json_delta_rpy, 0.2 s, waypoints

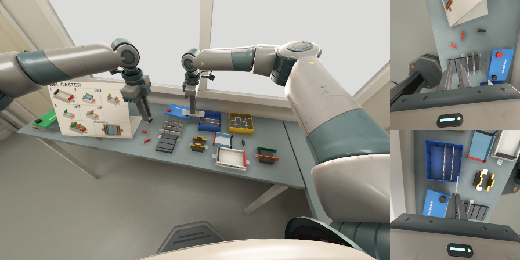R 686 -85 140, 0 0 -100, -95 31 0, 1. L 611 136 198, -1 1 -100, 94 -35 -1, 18. Camera 135 -11 599, 66 -10 -74, -15 -99 0

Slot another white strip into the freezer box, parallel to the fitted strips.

{"right": {"position": {"x": 30.0, "y": -64.8, "z": -3.2}, "rotation": {"roll": 0.0, "pitch": 0.1, "yaw": 0.9}, "grip": 0.00}, "left": {"position": {"x": 19.2, "y": -44.6, "z": -48.4}, "rotation": {"roll": -0.2, "pitch": -0.4, "yaw": 0.0}}}
